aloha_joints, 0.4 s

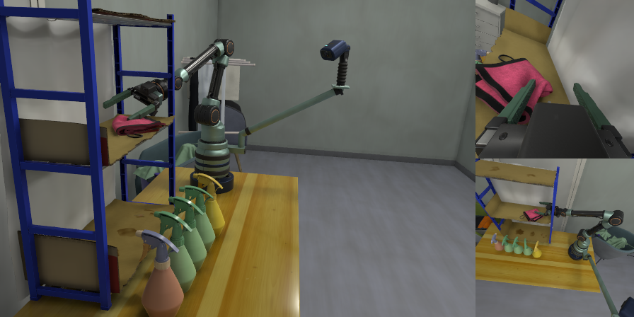R joints 24 -27 142 -10 -22, 412 -186 362, 88 -40 -28, -29 -89 36, 79. Camera 1427 287 570, -95 -12 -30, -14 99 4
[0.425, -0.467, 2.487, -0.167, -0.381, 0.99]

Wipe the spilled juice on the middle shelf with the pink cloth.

[0.439, -0.511, 2.498, -0.100, -0.329, 0.99]
